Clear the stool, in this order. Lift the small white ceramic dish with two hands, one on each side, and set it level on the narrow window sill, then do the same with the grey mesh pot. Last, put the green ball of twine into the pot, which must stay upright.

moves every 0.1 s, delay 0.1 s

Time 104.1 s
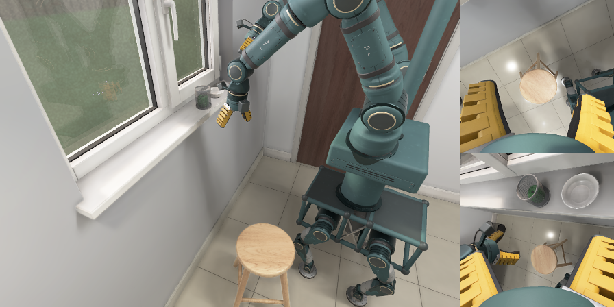C534 R512563508443576468509544590087e621504526 L504607453489599509586504551076e566503419

L511549473502496504500
L512548474503495504497
L513548474503495504500
L514547474502495503497
L515548473502495504500
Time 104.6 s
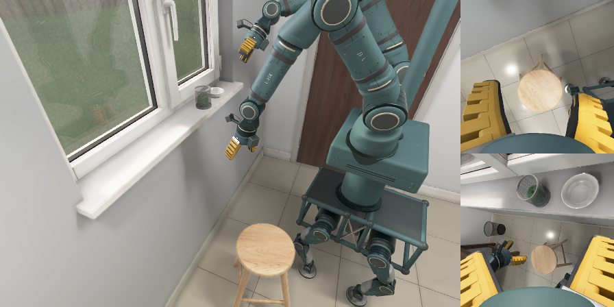C534 R512563508443576468509544590087e621504526 L510632440482598513581507558070e557510417

L516547473502495504497
L517547474502494504500
L518546474502494504500
L519546474502494504500
L520546474502493505496
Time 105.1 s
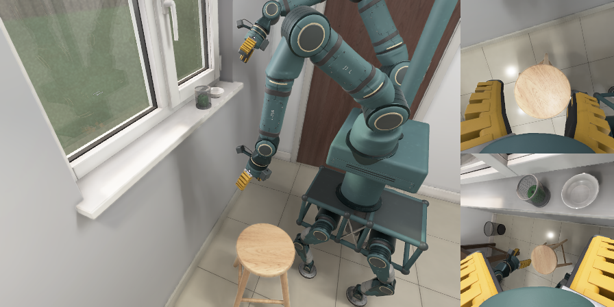C534 R512563509443576468509544590087e621504526 L518656426475596514574510566068e544524415

L522545475503493505500
L524543475503493505500
L526543475502493505500
L527543475502492505497
L529541476502491505500
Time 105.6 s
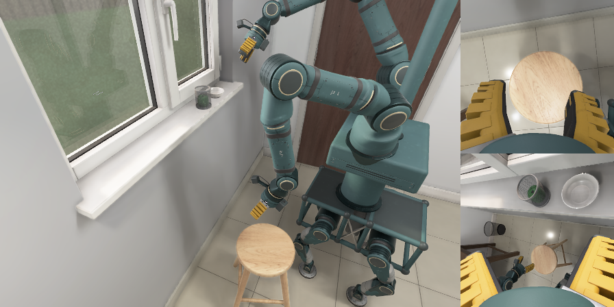C534 R512563508443576468509544590087e621504526 L530679414465592514564513576063e532548407

L531539476502491506500
L536538477502490506500
L537536478502490506500
L538535479502490506500
L537535480502490506500
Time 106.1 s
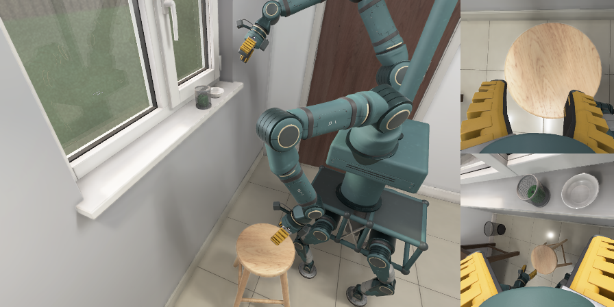C534 R512563508443576468509544590087e621504526 L548699402454588511549515586063e531578393

L537538480502490507500
L535539481502490507500
L533541482502490507500
L530544484502490508500
L525548486502491508500
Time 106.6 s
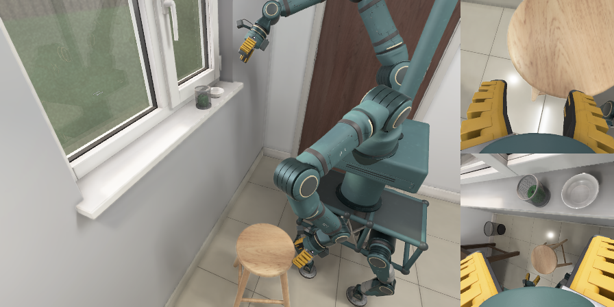C534 R512563509443576468509544590087e621504526 L565719392442581505531517594063e543608379

L519550489502492508500
L511552493502493508500
L505554498502495507500
L495548502502497506500
L491541504501498505500
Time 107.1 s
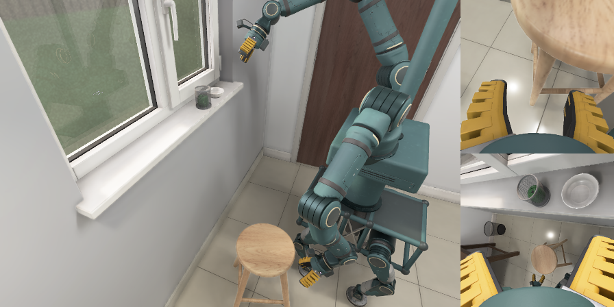C534 R512563508443576468509544590087e621504526 L572746388430572500517516597063e563635376

L490528504501499504500
L493518503
L496509502
L498503501500500500500
L500500500
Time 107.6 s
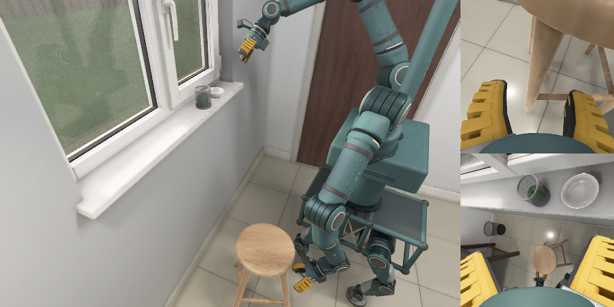C534 R512563508443576468509544590087e621504526 L568757390427568501515516598063e572646382

hold
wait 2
L496503500500500500496
L492507500
L486512500
L482515500
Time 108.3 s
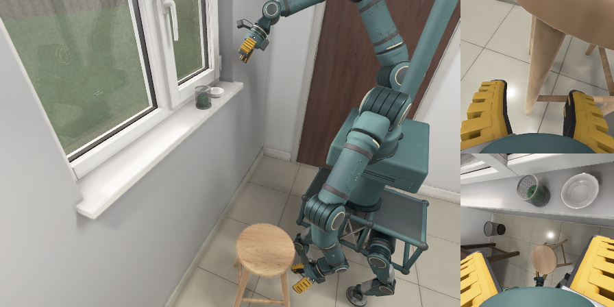C534 R512563508443576468509544590087e621504526 L567758390427568501515515598063e572646383

L482516500500500500487
L484514500500500500486
L488510500
L490508500
hold
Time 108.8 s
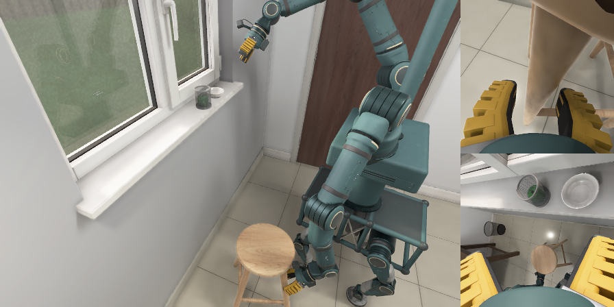C534 R512563508443576468509544590087e621504526 L559765390427568501515515598048e574650387

hold
hold
L500500500500500500460
L500500500500500500460
L500500500500500500460
hold
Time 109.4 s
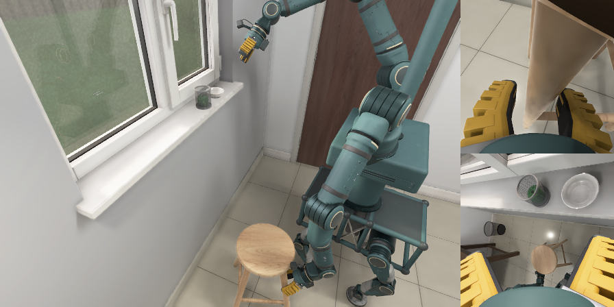C534 R512563508443576468509544590087e621504526 L557766390427568501515515598048e574651388

L500500500500500500460
hold
hold
hold
L498500500499501500500
